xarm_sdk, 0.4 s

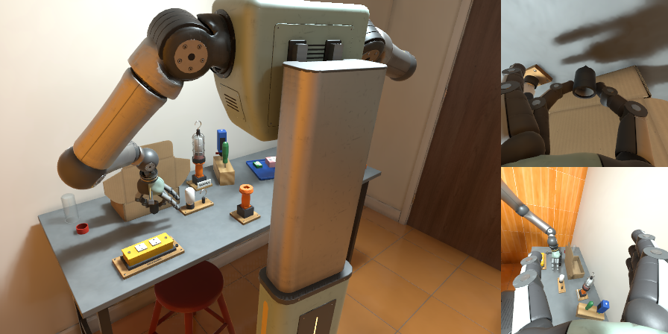R 520 -269 1423, 18 97 -14, 93 -12 34, 126, tips 0 -75 145, 23 74 147, 0 74 147, -23 74 147. L 503 221 837, 33 -12 -94, 33 94 0, 26, tips 0 23 144, 23 -87 141, 0 -21 146, -23 -87 141. Camera -589 459 1518, 77 -46 -43, -49 -87 5
right.set_servo_cartesian([520.2, -269.2, 1422.8, 112.3, -68.4, 148.9])
right.set_gripper_position(850)
right.move_thumb(0.0, -75.3, 145.1)
right.move_index(23.0, 73.6, 146.7)
right.move_middle(0.0, 73.6, 146.7)
right.move_ring(-23.0, 73.6, 146.7)
left.set_servo_cartesian([502.8, 220.8, 837.4, -180.0, 20.5, 160.5])
left.set_gripper_position(176)
left.move_thumb(0.0, 23.1, 144.1)
left.move_index(23.0, -86.6, 140.7)
left.move_middle(0.0, -20.8, 145.6)
left.move_ring(-23.0, -86.6, 140.6)

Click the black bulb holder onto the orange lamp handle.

right.set_servo_cartesian([520.4, -269.2, 1422.8, 112.3, -68.4, 148.8])
left.set_servo_cartesian([502.9, 220.6, 840.2, -180.0, 20.4, 160.6])
left.set_gripper_position(75)
left.move_thumb(0.0, -2.1, 133.4)
left.move_index(23.0, -79.6, 144.7)
left.move_middle(0.0, 16.2, 126.6)
left.move_ring(-23.0, -79.6, 144.6)
